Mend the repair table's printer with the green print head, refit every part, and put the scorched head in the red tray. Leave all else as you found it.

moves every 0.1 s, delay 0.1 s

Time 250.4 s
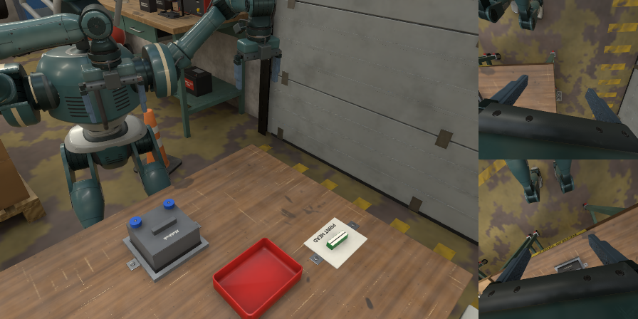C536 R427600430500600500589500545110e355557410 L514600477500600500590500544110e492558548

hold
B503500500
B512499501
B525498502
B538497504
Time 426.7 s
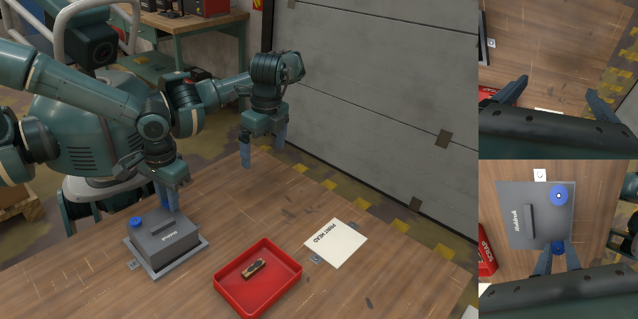C536 R461633384500600500418500558023e396541372 L515619412500600500573500569110e536589479

R500500499500440500500
R500500499500440500500
R500500500500439500500
R500500500499439499500
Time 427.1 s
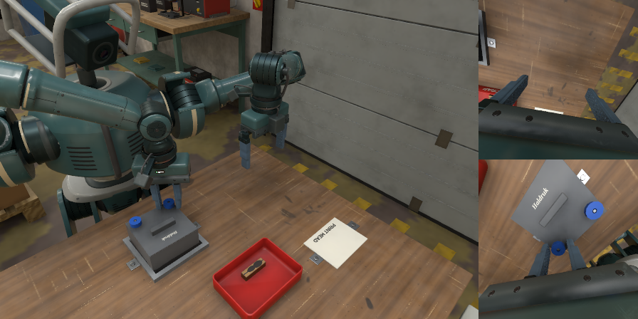C536 R461633384500600500404500472033e396550357 L515619412500600500573500569110e536589479

R500500500499439499500
R500500500500439500500e502518482
R500501500500439500500
R500501500500440500500
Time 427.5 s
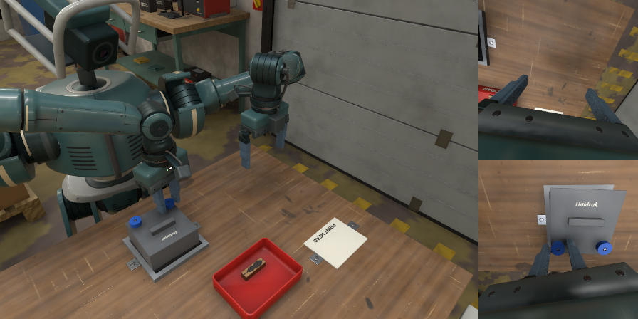C536 R461633384500600500461500408033e397558349 L515619412500600500573500569110e536589479

R500500500499439500500
R500500499499439499500
R500500500500439500500
R500501500500439500500e503517490
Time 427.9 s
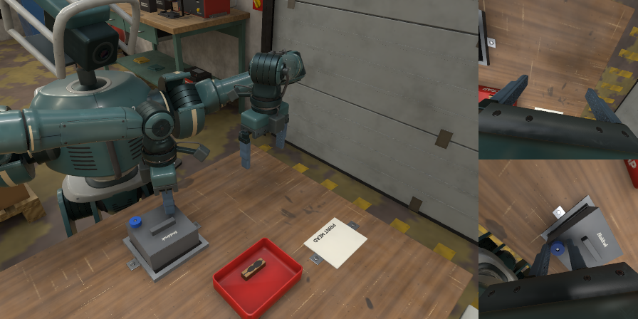C536 R461633384500600500547499412033e398567343 L515619412500600500573500569110e536589479

R500500500500439500500
R499500500500439500500
R500500500500439500500
R500500500500439500500
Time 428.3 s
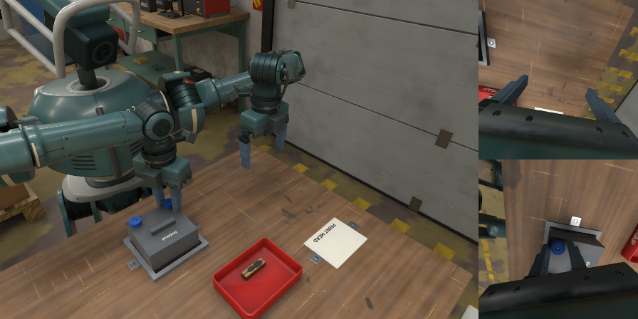C536 R461633384500600500598500481033e400575339 L515619412500600500573500569110e536589479

R500500501500439500500e504514496
R500500501500439500500
R500500500500439499500
R500501500500439499500
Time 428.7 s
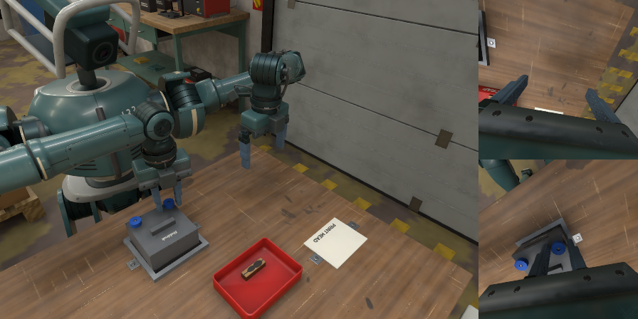C536 R461633384500600500577500564033e401581337 L515619412500600500573500569110e536589479

R500500500499439500500
R500500500499439500500e504510499
R500500500500439500500
R500500500500447500485
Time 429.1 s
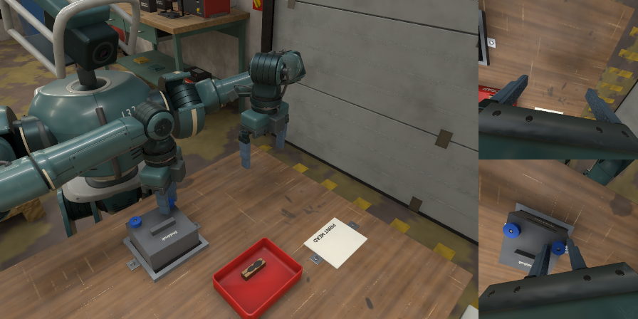C536 R461633384500600500499500600033e403587336 L515619412500600500573500569110e536589479

R500500500500488500500
R500500501500533500500
R500500500500556500500
R500500500500561500500e496486502
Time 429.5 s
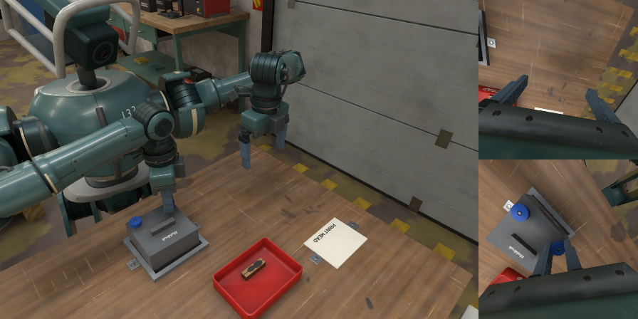C536 R461633385500600500500500600023e402586336 L515619412500600500573500569110e536589479

R500500500500562501500
R500500499500562501500e496483504
R500501499500561500500
R500501499500561500500
